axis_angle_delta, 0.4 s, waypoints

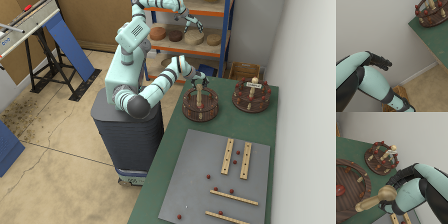R 448 -140 1146, 2 2 -100, 94 34 2, 27, tips 12 19 104, 20 59 105, 5 59 105. L 401 370 1147, 0 0 -100, -100 0 0, 81, tips 13 10 103, 18 -89 104, 3 -90 105. Base. Camera 452 -1070 2014, -12 65 -75, 99 10 -8

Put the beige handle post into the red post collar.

right position: 0.5 6.0 -4.5; rotation: 0.04 -0.01 1.00 12.2; gripper: 1.3; thumb: 0.1 1.3 -0.3; index: -0.1 -0.7 -0.2; middle: 0.0 -0.7 -0.2
left position: 0.0 0.0 0.0; rotation: -1.00 0.01 -0.08 0.1
